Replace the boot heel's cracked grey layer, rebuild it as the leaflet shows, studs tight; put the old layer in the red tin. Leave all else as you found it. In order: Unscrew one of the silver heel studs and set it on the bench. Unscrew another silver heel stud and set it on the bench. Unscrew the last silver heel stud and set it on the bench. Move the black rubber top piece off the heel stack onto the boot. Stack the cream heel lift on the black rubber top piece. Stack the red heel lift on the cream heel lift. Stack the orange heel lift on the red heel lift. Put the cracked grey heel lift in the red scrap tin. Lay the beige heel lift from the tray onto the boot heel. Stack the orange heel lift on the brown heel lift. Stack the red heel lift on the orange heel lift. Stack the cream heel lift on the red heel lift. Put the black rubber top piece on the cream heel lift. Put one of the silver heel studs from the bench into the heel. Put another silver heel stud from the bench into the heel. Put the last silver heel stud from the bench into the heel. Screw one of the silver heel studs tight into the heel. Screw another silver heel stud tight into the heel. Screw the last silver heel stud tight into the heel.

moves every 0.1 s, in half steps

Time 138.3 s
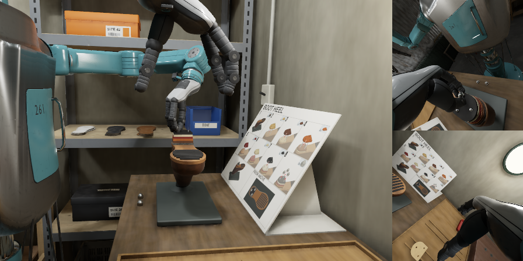C509 R496500349500600500597500523096t515488623i521606624m504606625e453490284 L487529453501600501535499594008t514467624i524444625m506443624e440481512

L502500502498386500500t503492498m500504499
L502500500498388500500e435466554
L506502502498396498500e448446535
L508502501498406498500
L510502503498414498500t506492498i499501499
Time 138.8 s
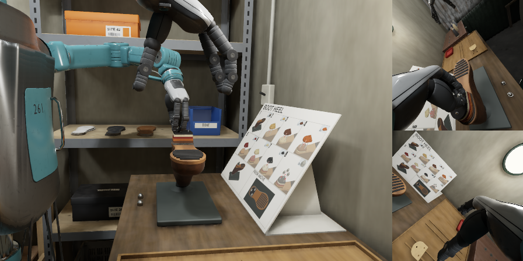C509 R496499349500600500597500523096t515488623i521606624m504606625e453490284 L487529452500600501444499583007t515467624i524447625m507441625e426471524

L504502504498420500500t503491497i499503499m499508497e490478503
L502502506500418500500e506500498
L504502504500414500500
L504500504500406498500t499492498e534490472
L502500504502398498500
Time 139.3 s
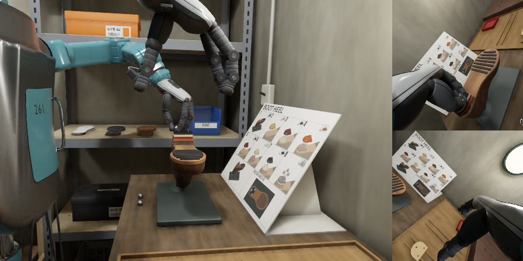C509 R496500349500600500597500523096t515488623i521606624m504606625e453490284 L487529452499600499402500520007t517467624i524446625m506443625e429468521

L502500504502392500500t498491498m500505498e566480432
L500500504500388500500
L500500504500386498500
L500500502502386500500e560492410
L498500502502388502500e546460401
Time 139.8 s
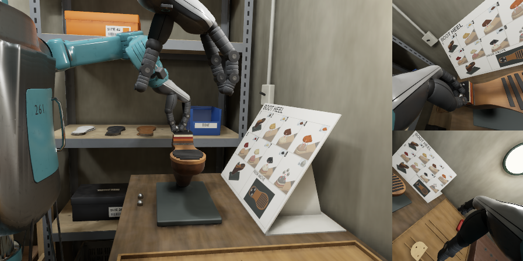C509 R496500349500600500597500523096t515488623i521606624m504606625e453490284 L488529453500600499432499427007t517467624i524446625m506444625e446465502

L498498502502388500500e532452406
L498498502502388500500e525470416
L498498502502388500500e517478427
L498500500500420500500t498490497m500504498e509482449
L498500500500466500500
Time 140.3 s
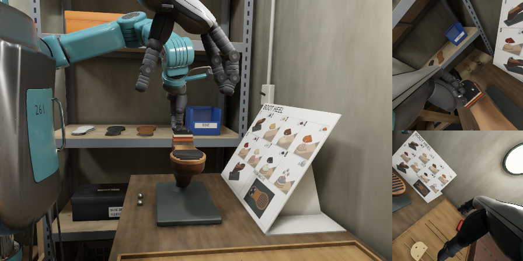C509 R496500349500600500597500523096t515488623i521606624m504606625e453490284 L488529453500600500520500402007t516467624i524446625m506444625e452457481

L498500500
L498500500500500500500t498491497i499503499m500504498
Lt498490497i499504499
Lt498491497
L498496500t498493498i500503499m500503499
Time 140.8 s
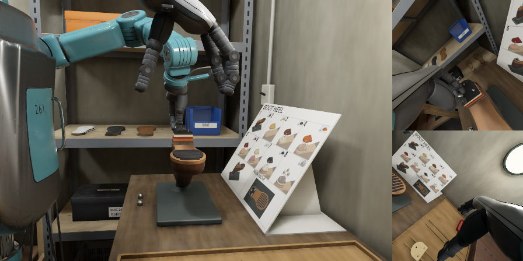C509 R496500349500600500597500523096t515488623i521606624m504606625e453490284 L488529453500600500524500403007t515467624i524446626m506443625e452457480

L498492500t498494498i500502499
L498484500t498495498m500502499
L500480500t500497499i499500500
L498480494500504500500
L493482488500508500500e492478493
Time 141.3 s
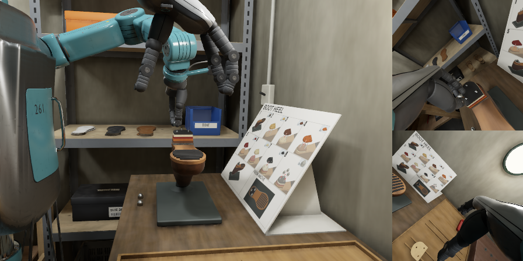C509 R496500349500600500597500523096t515488623i521606624m504606625e453490284 L487525453500600500523500403009t514468624i524446626m506442626e451455481

L486488477500516500500e491470481
L478496465500522500500e493474478
L471506454500528500500e496482476
L466514444500534500500e502492470
L464524440500538500500
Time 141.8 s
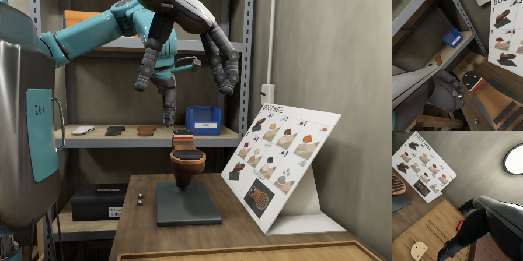C509 R496500349500600500597500523096t515488623i521606624m504606625e453490284 L481525442501600500501500400009t514468624i524445626m506442626e450449475

L464532440500538502500e510512471
L466538444498538502500e519536481
L469544448500538500500e525556488
L471552454500538500500e527570490
L473558458500538500500e525574486
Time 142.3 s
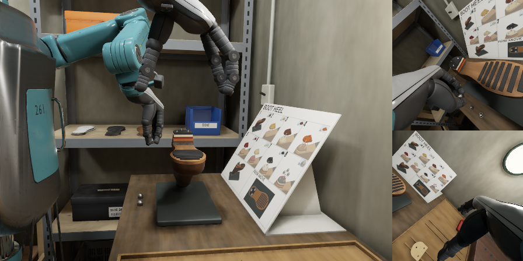C509 R496500349500600500597500523096t515488623i521606624m504606625e453490284 L472535428500600501466501406009t514468624i524445626m506442626e455460469

L477564461498538500500e522582493
Re498498498 L482568467498540500500e516584495
L486570475500538500500e510584497
L487572481500538500500e504584502
L489576485500538500500e501584510
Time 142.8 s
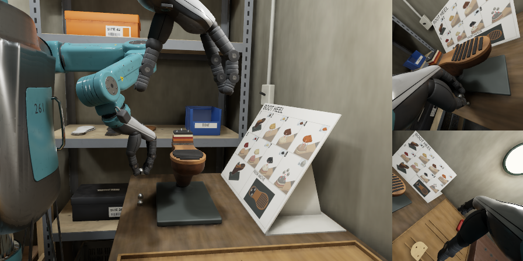C509 R496500349500600500597500523096t515488623i521606624m504606625e453490284 L467554420500600500435500424009t514468624i524445626m506442625e458482467

L493572490498538500500e495582516
L496564494498534500500e491570519
L498556496500528498500e491554517
L498544498500520498500e493536510
L500534500500512500500t501497500
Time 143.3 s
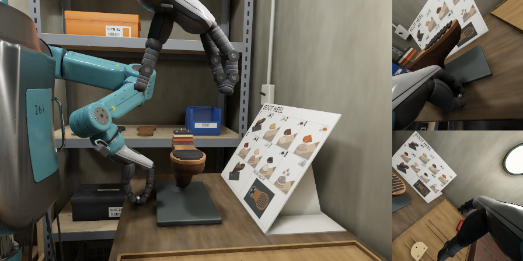C509 R496500349500600500597500523096t515488623i521606624m504606625e453490284 L466570418500600500416500445009t514468624i524445626m506442625e457498471

L500528500498506500500
L500524500e494522504
L500518500e492528505
L500514500500500500500e492526505
L500510500e494516502
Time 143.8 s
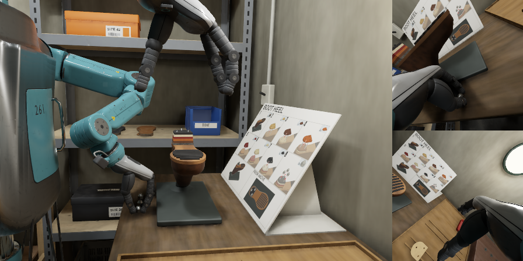C509 R496500349500600500597500523096t515488623i521606624m504606625e453490284 L466575418500600500415500448009t515468625i524445626m506442625e455504472

Le498506502
hold
hold
Li500501500
Lt500498500m500501500
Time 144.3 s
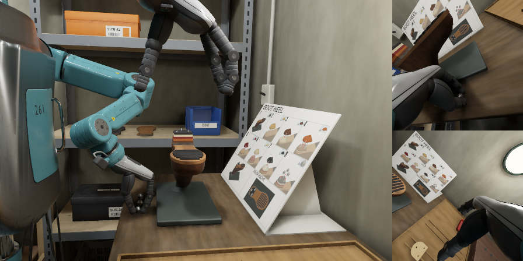C509 R496500349500600500597500523096t515488623i521606624m504606625e453490284 L466575418500600499415500448009t515468625i524446626m506442625e455505473

Lt500501500i500499500m500499500
Lm500499500
Lt500502500i500497500m500498500
Lt500503500i500497500m500498500
Lt500505500i500495500m500496500
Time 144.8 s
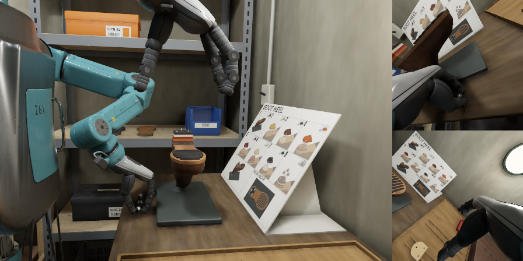C509 R496500349500600500597500523096t515488623i521606624m504606625e453490284 L466576418500600499415500448012t514469624i523444625m506440625e455505473

Lt500509500i501487500m500492500
Lt501510500i500486500m500491500
Lt501509501i500487500m500492500
Lt501507500i500492499
L500500502t500501500i500496500
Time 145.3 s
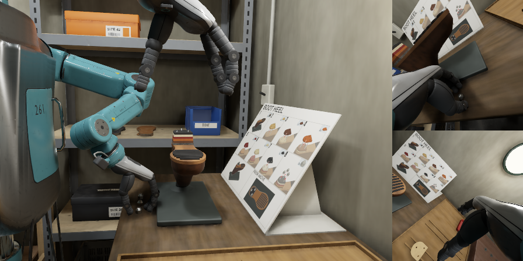C509 R496500349500600500597500523096t515488623i521606624m504606625e453490284 L466576418500600500415500448032t515477624i524428625m506430625e455505473

L500496500t500495500i500503500m500503500
L500484500t500489499i500507500m500505499
L500472500t501488498i500508500m500506499
L500460500t500502501i500499501m500499501
L500452500t500505501i500500501m500499501
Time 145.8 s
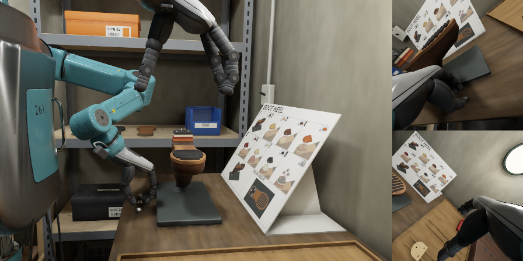C509 R496500349500600500597500523096t515488623i521606624m504606625e453490284 L466570418500600500415500447018t516467623i524434625m506435624e456502474

L500444500500502500500t499509502i500497501m500496501
L500440502502506500500t500513501i500491501m500489501e507462508
L502434506500508500500t500518500i500483500m500483500e507448514
L507426510500512500500t500516499i500484499m500484499e505426518
L513418519500514500500e500414532
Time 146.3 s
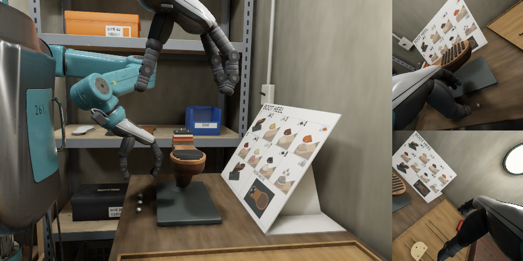C509 R496500349500600500597500523096t515488623i521606624m504606625e453490284 L467551420501600500411501454059t515490624i524416626m506416625e457490477

L520412529500516502500t500505500m500496500
L527416542500516502500
L535422552500516500500
L542434561500516500500
L547444569502518500500
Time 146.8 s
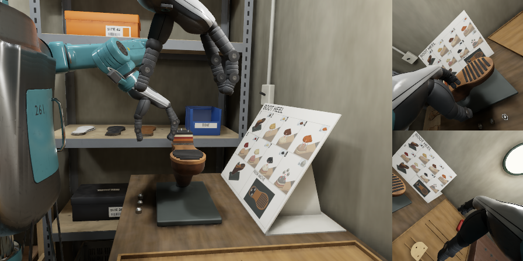C509 R496500349500600500597500523096t515488623i521606624m504606625e454490284 L476531433500600500405500468064t515493624i524414625m506414625e451474495

L549458573502518500500e447472584
L549470573500516500500e447492578
L547480569500514500500e452508565
L542490563500512500500
L535498552500510500500
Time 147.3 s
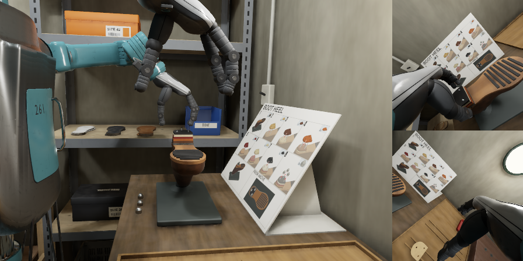C509 R496500349500600500597500523096t515488623i521606624m504606625e453490284 L488524451500600500402500481064t515493624i524414625m506414625e438472514

L529506542500508500500
L518514529
L509520515500502498500
L504526504
L500526500t500498500i500502500m500501500
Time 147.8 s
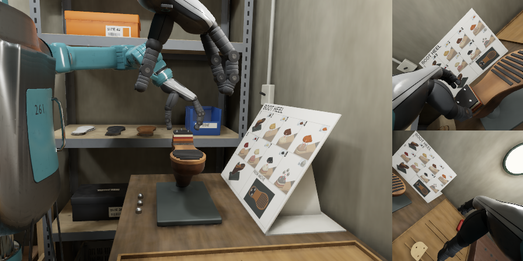C509 R496500349500600500597500523096t515488623i521606624m504606625e453490284 L492529456500600500401500484064t515493624i524414625m506414625e434475518

L500522500t500494500i500505500m500505500
L500516500i500505500
L500510500t500495500i500505500m500505500
Lt500496500i500505500m500505500
Lt500501500i500505500m500505500
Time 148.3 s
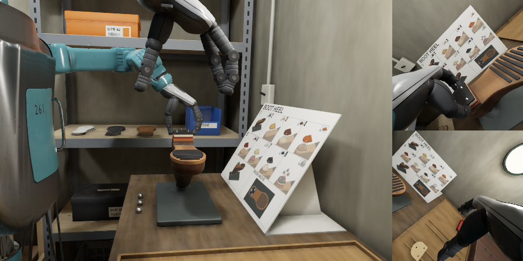C509 R496500349500600500597500523096t515488623i521606624m504606625e453490284 L492532456500600500401500484051t515488624i524421625m506421625e434478518

Li500505500m500505500
Li500499500m500505500
Li500499500m500505500
Lt500496500i500501500m500501500
L500496500t501492500i500504500m500502499
L500492500t501488499i500506499m500504498
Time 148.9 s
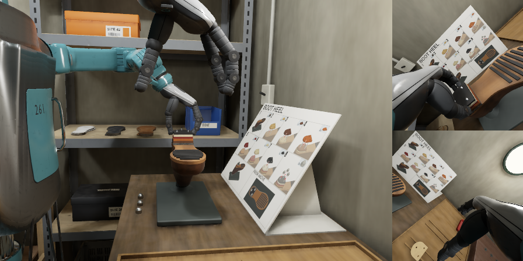C509 R496500349500600500597500523096t515488623i521606624m504606625e453490284 L492532456500600500401500484050t515489624i524423625m506424626e434477518

L500484500m500505498
L500476500t500489499i499507500m500507499
L501476490i499506500
L505482478m500506499
L508490463e528488468
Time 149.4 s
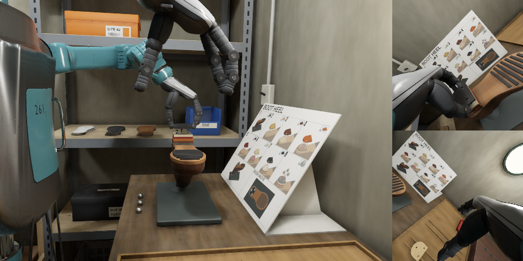C509 R496500349500600500597500523096t515488623i521606624m504606625e453490284 L492527454500600500401500484047t515487625i524425626m506425626e436475517

L513498451500498500500e535488460
L513508447
L511518451500498500500
L506526466
L503528482
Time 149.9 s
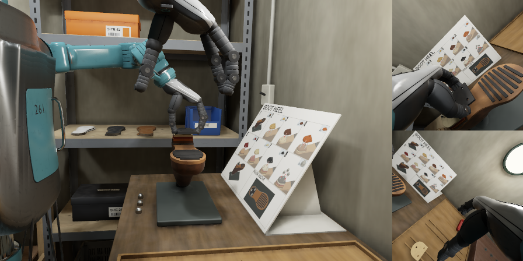C509 R496500349500600500597500523096t515488623i521606624m504606625e453490284 L495530442500600500401500483047t515487625i524425626m506425626e444475507

L502530494
L502528500
L500528500
L500528500
L500522500
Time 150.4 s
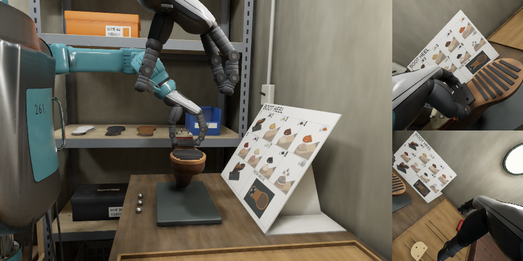C509 R496500349500600500597500523096t515488623i521606624m504606625e453490284 L495537441500600500401500483047t515487625i524425626m506425626e445480506

L500516500t501490499m500505499
L500508500t500496500i500502500m500502500
Lt501500500i500499500m500499500
Lt500501500i500499500
Lt500502500i500498500m500499500
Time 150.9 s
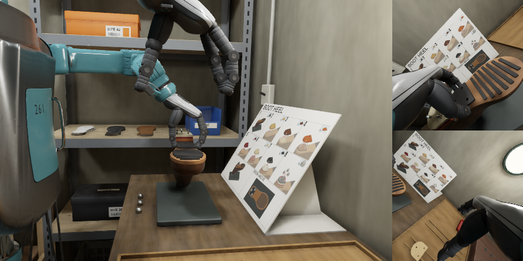C509 R496500349500600500597500523096t515488623i521606624m504606625e453490284 L495539441500600500401500483049t514487624i524423626m506424626e445481506

Lt500503500i500498500m500498500
Lt501505500i500496500m500496500
Lt501510500i500491499m500489499
Lt501511500m500491499
L498506500t501511500i500495500
